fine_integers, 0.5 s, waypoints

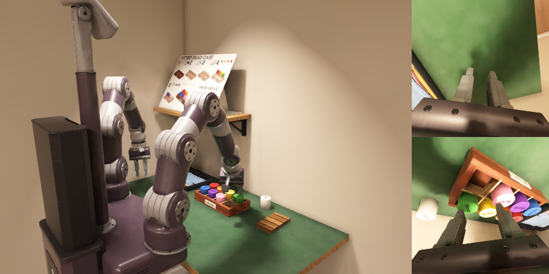R 493 -8 90, 39 34 -86, -66 75 0, 57. L 287 393 102, 3 -3 -100, -86 51 -4, 27. Base. Camera -343 -844 613, 62 75 -24, 77 -64 0
49250,-832,9002,-9291,24514,2589,5676,28718,39328,10189,-15513,27178,-603,2725,0,0,0

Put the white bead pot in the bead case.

60312,-9555,7587,-7151,25039,2046,6176,28762,39307,10184,-15518,27184,-578,2725,-10,-10,0
